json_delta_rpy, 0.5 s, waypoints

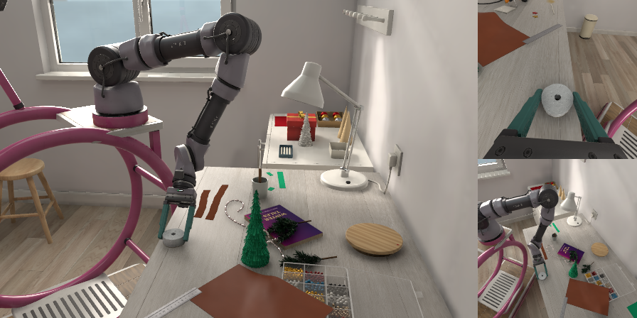R 162 -509 22, -56 -49 -66, -66 75 0, 61. Camera -338 -1429 646, 58 73 -36, 78 -63 -1

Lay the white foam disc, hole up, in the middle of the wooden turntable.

{"arm": {"position": {"x": 50.8, "y": -29.0, "z": 57.8}, "rotation": {"roll": 0.1, "pitch": 0.0, "yaw": 0.6}, "grip": 0.73}}
